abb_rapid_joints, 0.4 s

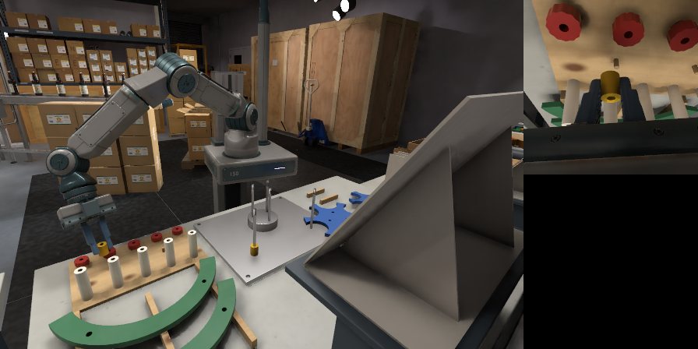R joints 46 61 -27 77 64 64 52, 450 -491 62, 45 23 -86, -46 89 -1, 20. Torso joints 562. Base. Camera 1098 -338 470, -86 36 -36, 38 93 2
MoveAbsJ [45.9,61.3,-27.2,77.4,64.4,63.8,51.8], vmax, fine, tool0;
g_MoveTo 19.8;
Set_torso [561.7];
Set_base [0.0,0.0,0.0];

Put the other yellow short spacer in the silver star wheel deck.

MoveAbsJ [38.5,53.0,-27.0,88.0,56.0,67.7,38.5], vmax, fine, tool0;
g_MoveTo 0.0;
Set_base [-0.1,0.0,0.0];
